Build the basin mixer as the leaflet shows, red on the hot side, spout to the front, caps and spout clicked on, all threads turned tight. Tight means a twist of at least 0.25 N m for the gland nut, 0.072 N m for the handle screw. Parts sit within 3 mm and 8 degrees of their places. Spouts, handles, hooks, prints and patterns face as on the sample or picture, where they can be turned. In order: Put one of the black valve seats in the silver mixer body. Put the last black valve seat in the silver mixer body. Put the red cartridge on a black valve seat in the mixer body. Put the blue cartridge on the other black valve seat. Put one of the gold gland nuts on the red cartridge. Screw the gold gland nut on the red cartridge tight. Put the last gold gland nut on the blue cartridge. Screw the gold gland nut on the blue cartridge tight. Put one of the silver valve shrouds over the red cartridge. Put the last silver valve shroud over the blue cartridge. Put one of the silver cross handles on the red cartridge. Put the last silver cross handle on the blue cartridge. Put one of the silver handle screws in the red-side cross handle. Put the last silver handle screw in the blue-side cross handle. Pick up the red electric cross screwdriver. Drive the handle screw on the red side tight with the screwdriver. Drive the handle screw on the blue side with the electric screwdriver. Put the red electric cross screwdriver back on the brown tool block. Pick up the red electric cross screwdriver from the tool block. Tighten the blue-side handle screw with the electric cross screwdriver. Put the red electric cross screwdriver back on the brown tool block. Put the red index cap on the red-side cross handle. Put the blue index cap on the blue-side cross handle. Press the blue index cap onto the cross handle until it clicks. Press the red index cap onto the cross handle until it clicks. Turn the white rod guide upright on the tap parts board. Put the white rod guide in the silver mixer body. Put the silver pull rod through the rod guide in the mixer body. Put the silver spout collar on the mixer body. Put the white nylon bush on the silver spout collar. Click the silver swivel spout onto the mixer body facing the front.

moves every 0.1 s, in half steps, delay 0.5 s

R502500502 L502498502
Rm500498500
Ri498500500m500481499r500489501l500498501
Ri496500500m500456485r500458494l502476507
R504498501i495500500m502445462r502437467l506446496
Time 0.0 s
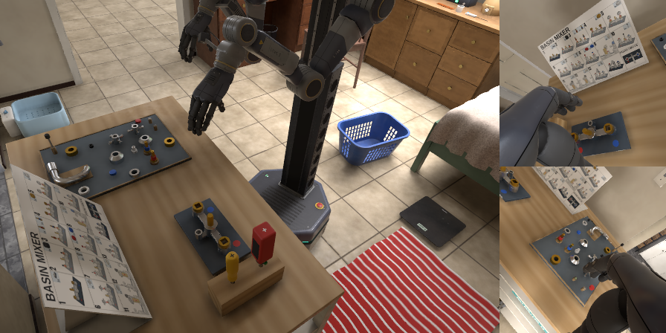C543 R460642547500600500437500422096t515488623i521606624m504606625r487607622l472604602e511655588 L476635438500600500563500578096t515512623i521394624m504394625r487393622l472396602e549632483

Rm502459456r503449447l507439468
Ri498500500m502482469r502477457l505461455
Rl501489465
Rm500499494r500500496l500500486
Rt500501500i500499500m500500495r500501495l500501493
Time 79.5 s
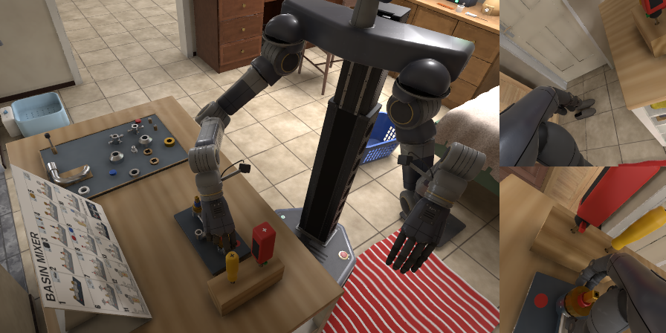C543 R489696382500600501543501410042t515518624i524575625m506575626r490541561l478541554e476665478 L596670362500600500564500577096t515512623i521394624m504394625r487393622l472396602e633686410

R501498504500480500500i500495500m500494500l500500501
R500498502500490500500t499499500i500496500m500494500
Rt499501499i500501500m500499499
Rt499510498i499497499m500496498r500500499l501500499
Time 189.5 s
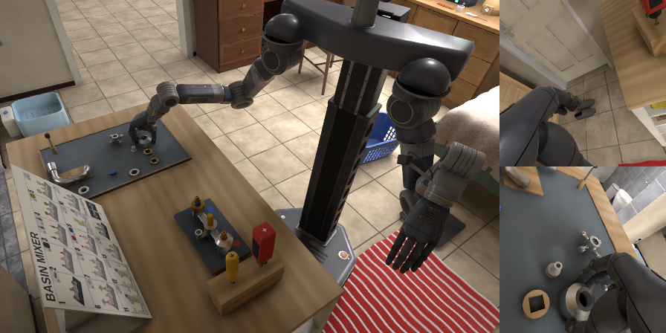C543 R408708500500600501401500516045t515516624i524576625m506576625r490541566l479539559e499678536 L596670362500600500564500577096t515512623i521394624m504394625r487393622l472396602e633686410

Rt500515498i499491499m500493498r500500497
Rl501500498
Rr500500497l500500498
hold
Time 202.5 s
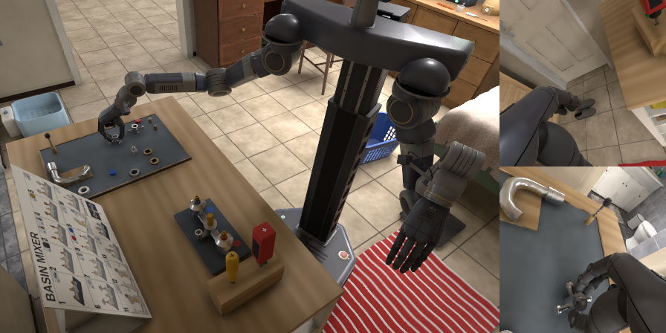C543 R381703499500600500401500487023t515526624i524564626m506565625r490540566l479539560e478663533 L596670362500600500564500577096t515512623i521394624m504394625r487393622l472396602e633686410

Ri499489497r500500497l501500497
hold
Rm500493498r500500497l500500498
Rr500500497l500500498
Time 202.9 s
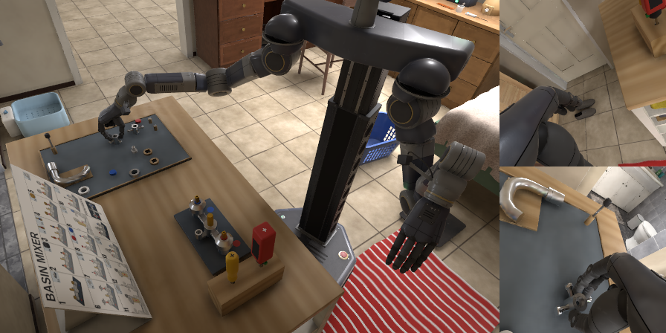C543 R381703499500600500401500487020t515528624i523563625m507564625r490540565l479539558e478663533 L596670362500600500564500577096t515512623i521394624m504394625r487393622l472396602e633686410

R502492500
R504478499r499501498l500501498
R512460489500496500500
R525448476500492500500
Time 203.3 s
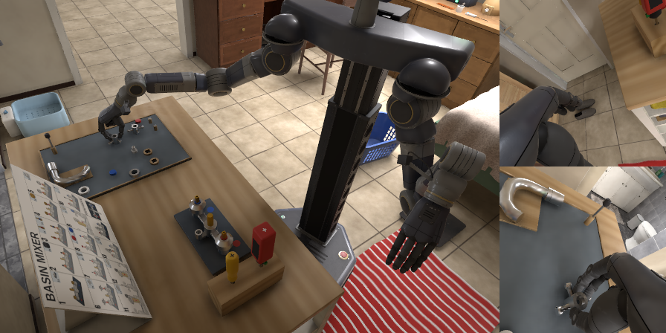C543 R381703499500600500401500488017t515530623i524562625m506562624r491540561l480539554e478663533 L596670362500600500564500577096t515512623i521394624m504394625r487393622l472396602e633686410

R544450457500486500500r500501499l500501499
R562462437500482500500
R573474424500480500500e515514501
R576480419500478500500r500501499e512514499
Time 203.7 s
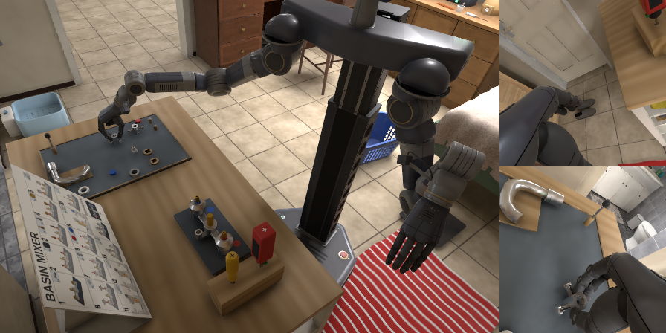C543 R381702499500600500401500487017t515530623i524562625m506562624r490540558l479540552e478663534 L596670362500600500564500577096t515512623i521394624m504394625r487393622l472396602e633686410

R576482419500476500500e509514494
R578482419500474498500e504512489
R576480419500474498500e499508486
R576482419500474500500e496506484
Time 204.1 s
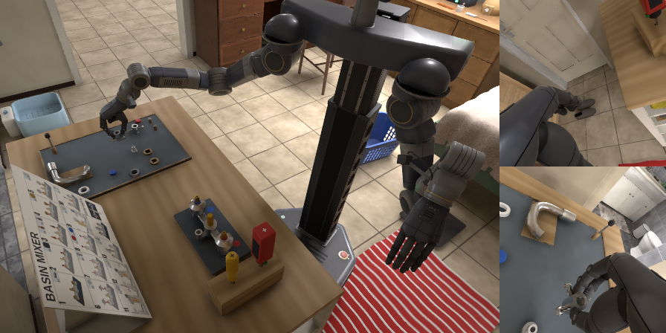C543 R391692488500600500403500476017t515531623i524562625m506562624r490541557l478541551e480664535 L596670362500600500564500577096t515512623i521394624m504394625r487393622l472396602e633686410

R576482419500474500500e492502481
R576480419498474498500e487500478
R576480419498472498500e484498473
R576480419500472500500e481496469
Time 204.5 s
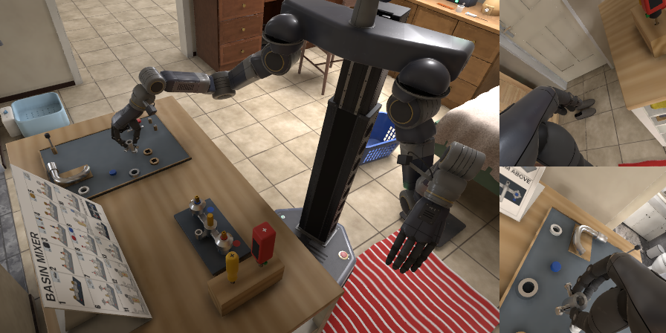C543 R406688472500600500408500461017t515531623i524562625m506562624r490542556l478541551e482667533 L596670362500600500564500577096t515512623i521394624m504394625r487393622l472396602e633686410

R576482419500472500500e478492464
R576482419500472500500e475490461
R577480421500474500500e473488455
R577480421500474500500e474486450
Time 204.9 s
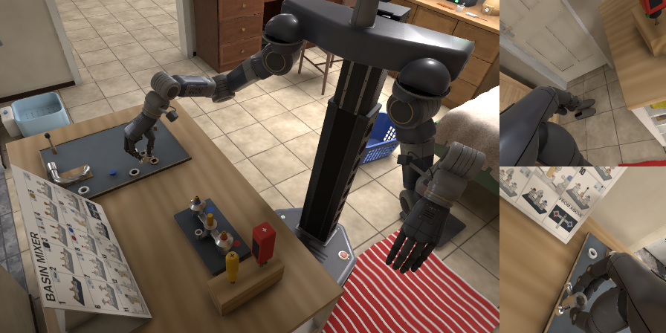C543 R424684452500600500419500442017t515531623i524562625m506562624r490542556l478541551e479667528 L596670362500600500564500577096t515512623i521394624m504394625r487393622l472396602e633686410

R576482419498474498500e473482445
R576482419500474498500
R576482419500474500500
R577480421498474500500
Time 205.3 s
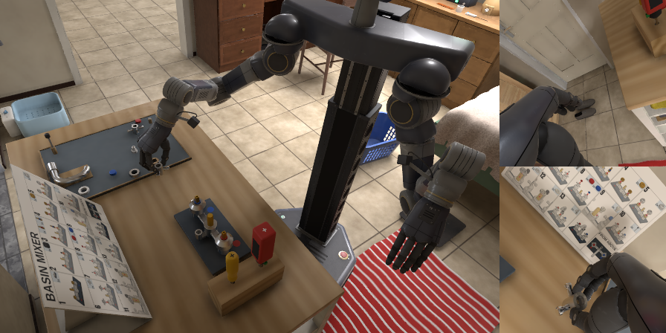C543 R440680434500600500433500426017t515531623i524562625m506562624r490542556l478541551e474665519 L596670362500600500564500577096t515512623i521394624m504394625r487393622l472396602e633686410

R575480422498474500500e486476429
R575480422500476500500e487470425
R575484422500478500500e495472421
R575486422498478498500e503476421
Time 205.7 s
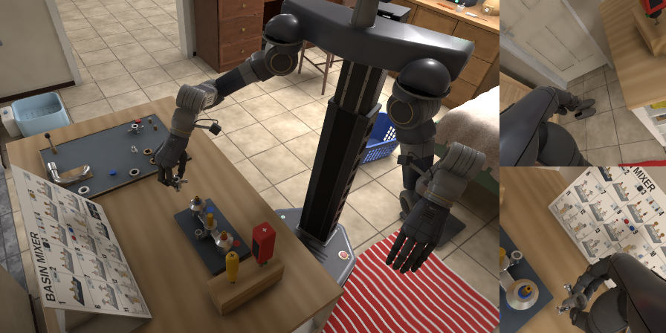C543 R455677418500600500447500416017t515531623i524562625m506562624r490542556l478541551e469662510 L596670362500600500564500577096t515512623i521394624m504394625r487393622l472396602e633686410

R570494427498480498500e508482428
R560506437498484500500e513488440
R544516457498488500500
R522526481t503517495i498489496r500501500
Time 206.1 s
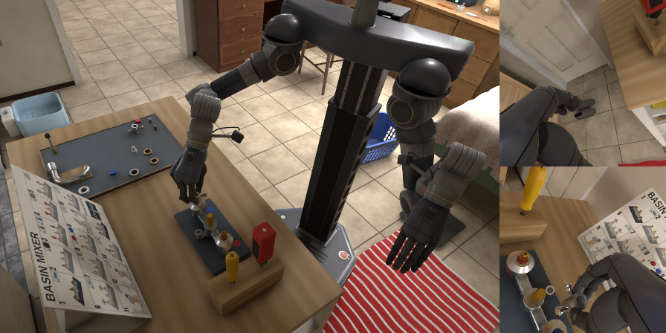C543 R473673398500600501466501406017t515531623i524562625m506562624r490542556l478541551e466656489 L596670362500600500564500577096t515512623i521394624m504394625r487393622l472396602e633686410

R507526494500498500500
hold
hold
R501498504
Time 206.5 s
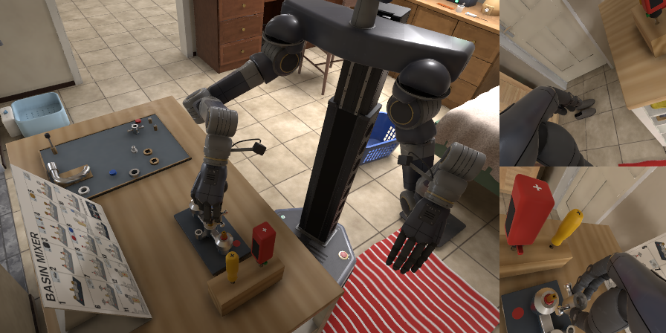C543 R486673384500600500478500402017t515531623i524562625m506562625r490542556l478541551e468653478 L596670361500600500564500577096t515512623i521394624m504394625r487393622l472396602e633686410

hold
R503502505496502501500
R505508511488506503500
R505508511488506503500
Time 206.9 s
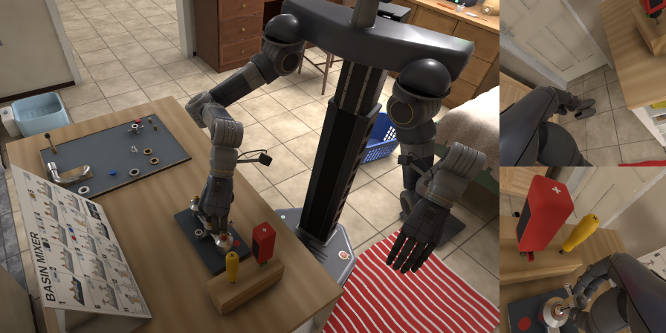C543 R488677381500600500481500402016t515530624i524562625m506562624r490543556l478541551e469654476 L596670362500600500564500577096t515512623i521394624m504394625r487393622l472396602e633686410

R502504508
R501504504
R500506502
R500506502
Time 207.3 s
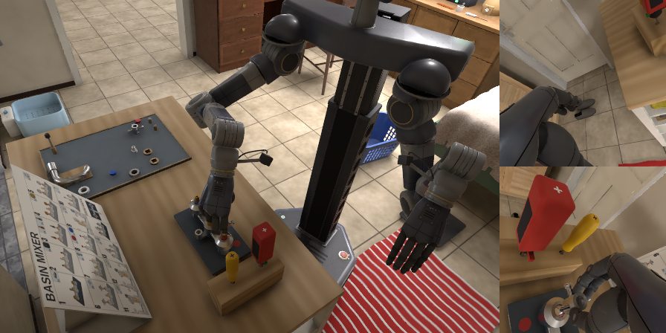C543 R489678382499600497479496402016t515530624i524562625m506562624r490543556l478541551e470657478 L596670361500600500564500577096t515512623i521394624m504394625r487393622l472396602e633686410

R500508502
hold
R500504502
hold
